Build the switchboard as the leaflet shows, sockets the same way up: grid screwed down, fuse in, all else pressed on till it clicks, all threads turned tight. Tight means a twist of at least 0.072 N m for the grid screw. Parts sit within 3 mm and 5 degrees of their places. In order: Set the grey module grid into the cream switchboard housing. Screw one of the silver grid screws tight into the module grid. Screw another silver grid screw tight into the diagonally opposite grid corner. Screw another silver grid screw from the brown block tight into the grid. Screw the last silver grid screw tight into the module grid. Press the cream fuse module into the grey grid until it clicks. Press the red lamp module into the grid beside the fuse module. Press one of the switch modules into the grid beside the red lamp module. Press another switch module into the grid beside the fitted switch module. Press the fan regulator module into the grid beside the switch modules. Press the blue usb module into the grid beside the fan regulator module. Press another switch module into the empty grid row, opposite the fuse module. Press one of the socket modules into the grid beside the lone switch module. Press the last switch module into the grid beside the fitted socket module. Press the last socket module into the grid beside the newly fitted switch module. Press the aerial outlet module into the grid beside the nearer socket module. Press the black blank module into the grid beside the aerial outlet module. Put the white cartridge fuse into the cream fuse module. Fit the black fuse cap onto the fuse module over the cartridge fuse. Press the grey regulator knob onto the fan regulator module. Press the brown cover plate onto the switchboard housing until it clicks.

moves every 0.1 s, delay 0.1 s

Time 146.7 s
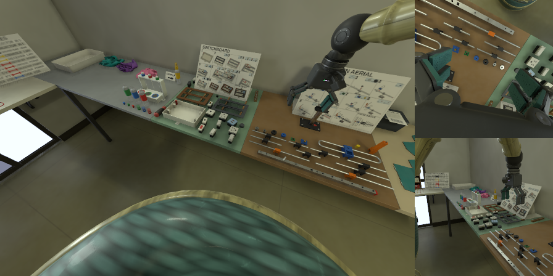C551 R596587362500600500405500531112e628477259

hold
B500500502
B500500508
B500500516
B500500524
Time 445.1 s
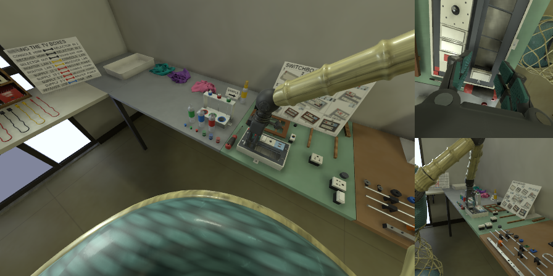C551 R557634354501600500441501419056e624496295

R538498477500520500500e520490468
R547499471500525500500e523488461
R551499468500528500500e524489457
R552499468500529500500e522489454
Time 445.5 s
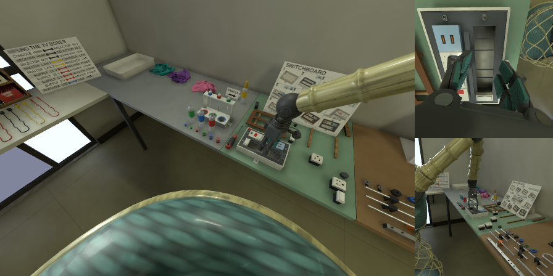C551 R575633342500600500417500444056e633492278

R553500467500529499500e521491453
R553499467500529499500e519492452
R553499467500530499500e517493452
R553499467499530499500
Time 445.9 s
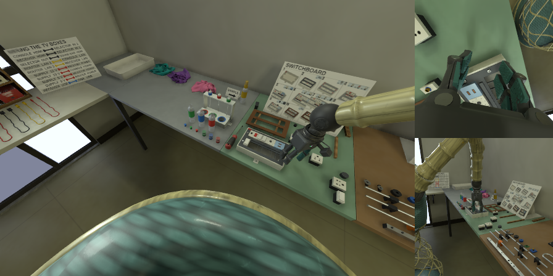C551 R598633328500600501401500485056e642489257

R554499467499529499500
R554499468499529499500e510496452
R553499467499529499500e508498453
R550499469499527499500e504497459
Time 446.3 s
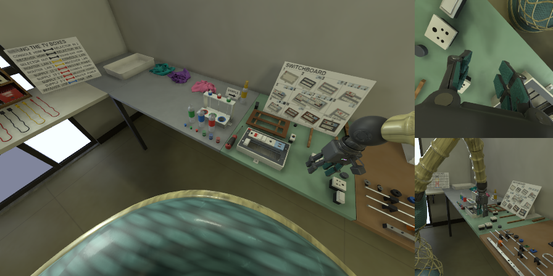C551 R621633314499600500404500528056e648488235

R545499473500524499500e500495467
R534502480500519499500e498496479
R522506487499512498500e499498494
R512509494499506498500e499500505
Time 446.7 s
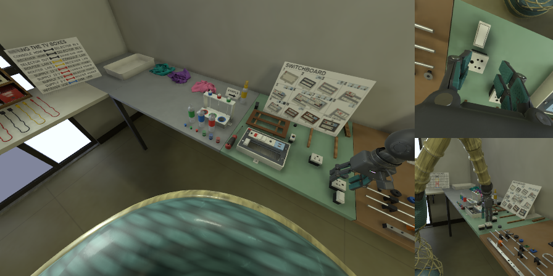C551 R636634305500600500416499554056e649488224

R505511498e500501510
R500509499
R499504500
hold
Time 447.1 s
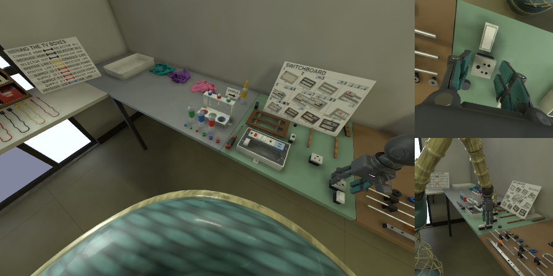C551 R637638304501600500417501555056e649488227

hold
R500502501
R500505501
R499507500
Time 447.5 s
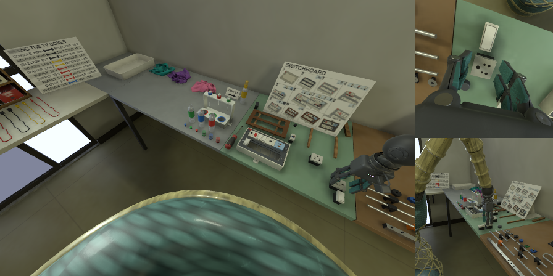C551 R637639304501600500417501555056e649488228

R499506500
hold
hold
hold
R500500500499500500460
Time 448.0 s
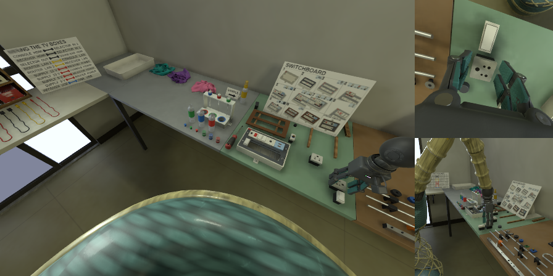C551 R637640304501600500417501555056e649489230

R500500500499500500460
R499500500500500500460
R499500500501500500490
R499500500500500500490
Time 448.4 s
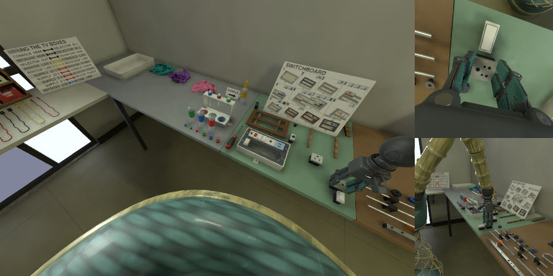C551 R637640304501600500417501555044e649489230

R500500500500500500490
R499498501
R499493501
R495489503500497500490e500499492
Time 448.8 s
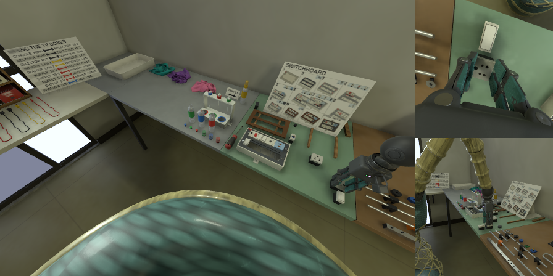C551 R637639304501600499417501555034e649488229

R488487507500493500466
R489492506500494500500
R495498503
hold
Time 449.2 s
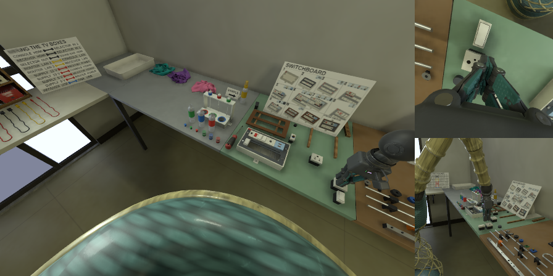C551 R634636306501600499413501549000e649487228

hold
hold
R499494500500500500540
R500490499500500500540
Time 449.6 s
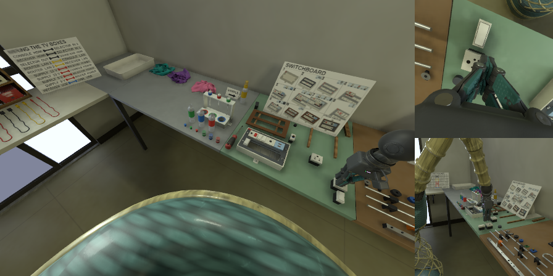C551 R633635306501600499413501549000e648487228

R506491496500502500540
R510496493500505500540
R510503493500505500518e503503492
R508510494500503500500
